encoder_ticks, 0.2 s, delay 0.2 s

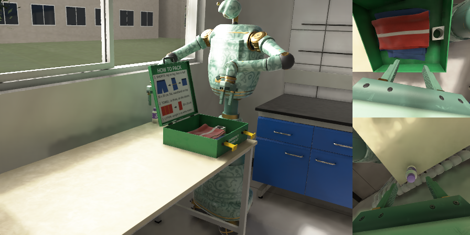R joints 53 36 -70 75 91 -95 -25, 483 -254 145, -2 0 -100, 100 0 -2, 75. L joints 51 68 -74 128 84 -92 -2, 347 290 241, 18 0 -98, -98 0 -18, 60. Torso joints 521. Base. Camera 1738 1689 684, -57 -77 -27, -81 59 3
2652,2454,1252,2902,3080,968,1768,75,2633,2826,1207,3506,3001,1007,2025,60,521,0,0,2048

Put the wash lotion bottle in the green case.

2643,2447,1253,2885,3064,988,1752,75,2633,2826,1207,3505,3001,1007,2025,60,521,0,0,2048
